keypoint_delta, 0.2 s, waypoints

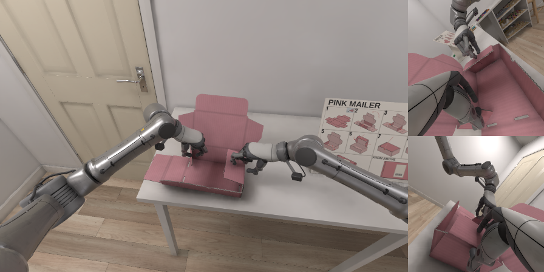R 137 558 440, -35 93 13, -87 -38 31, 24, tips 15 25 122, 16 83 125, 7 47 80, -11 44 71. L -38 570 511, 0 99 13, -100 1 -8, 4, tips 17 -35 122, 19 -63 122, 7 -48 69, -11 -45 63. Base. Camera 643, 0 67 74, 100 0 0

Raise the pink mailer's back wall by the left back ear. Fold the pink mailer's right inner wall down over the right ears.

R501507500498498499509505495t500501500i502486498m500500500r500500500 L497466492492500495509499502t499507500i499490501m500501508r500501506 B500500500
